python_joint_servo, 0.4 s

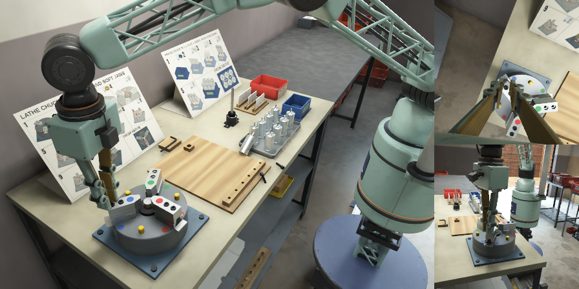R joints -55 56 55 0 70 39, 615 835 155, 0 0 -100, 27 -96 0, 18. Torso joints 77. Base. Camera 94 1133 701, 45 -67 -58, -83 -56 1
arm.servo_j([-0.959, 0.971, 0.954, 0.002, 1.214, 0.687])
arm.gripper.move(0.018)
torso.move(0.077)
base.move(0.000, 0.000, 0.000)

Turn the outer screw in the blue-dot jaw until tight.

arm.servo_j([-0.965, 0.977, 0.941, 0.003, 1.223, 0.040])
